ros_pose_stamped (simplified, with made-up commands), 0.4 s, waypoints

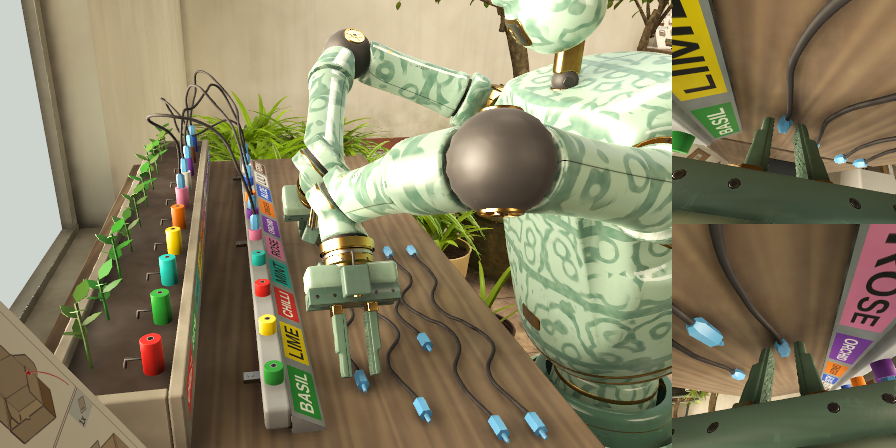R 512 -205 21, -1 -64 -77, 100 -1 0, 23. L 515 227 20, 0 64 -77, -100 0 0, 23. Base. Camera 651 795 437, -17 -91 -37, -98 18 1
right_pose: {position: {x: 0.5118, y: -0.2049, z: 0.0210}, orientation: {x: 0.670, y: 0.661, z: -0.241, w: 0.237}}
right_gripper: {position: 0.0234}
left_pose: {position: {x: 0.5152, y: 0.2269, z: 0.0205}, orientation: {x: -0.664, y: 0.666, z: 0.239, w: 0.241}}
left_gripper: {position: 0.0234}
base: {forward: 0.0000, left: 0.0000, turn_left: 0.000}

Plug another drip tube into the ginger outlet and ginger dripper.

right_pose: {position: {x: 0.5115, y: -0.2052, z: 0.0170}, orientation: {x: 0.669, y: 0.662, z: -0.243, w: 0.237}}
left_pose: {position: {x: 0.5148, y: 0.2268, z: 0.0167}, orientation: {x: -0.664, y: 0.666, z: 0.238, w: 0.242}}
base: {forward: 0.0000, left: 0.0001, turn_left: 0.000}
